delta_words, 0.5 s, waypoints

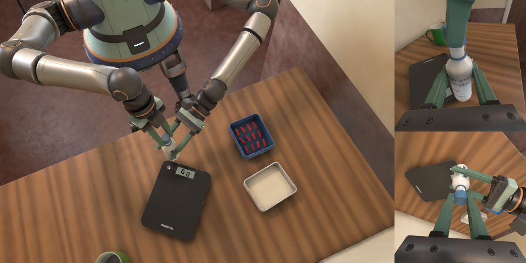R -133 735 290, 21 97 -16, 61 0 79, 24. L -142 818 280, -64 34 -69, -73 1 68, 41. Camera 937, -6 92 38, 100 6 0

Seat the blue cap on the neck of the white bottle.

R down 9 close 24 L right 0 close 6
